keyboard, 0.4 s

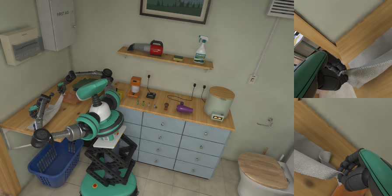R -691 995 1587, -1 100 0, -99 -1 13, 0, tips 16 43 122, 22 59 125, 4 57 124, -12 53 121, -28 55 109. L -751 1003 1235, 0 100 0, 97 0 -23, 0, tips 16 -46 123, 22 -58 126, 4 -53 124, -13 -50 122, -27 -52 109. Base. Camera 2011, 5 52 85, 99 -10 0

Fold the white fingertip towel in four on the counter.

R> d3 r21 s1 e1 j3 L> d1 r21 i1 j3
